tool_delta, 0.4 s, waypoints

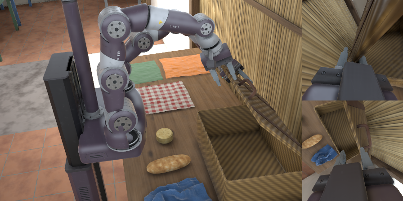R 220 552 963, 39 92 8, 92 -39 -6, 46. L 359 713 1179, 48 26 -83, -73 65 -22, 31. Base. Camera 1011, -4 54 84, 100 8 0

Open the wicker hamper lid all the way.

R482456520505498523507 L498479503500501485503 B500500500
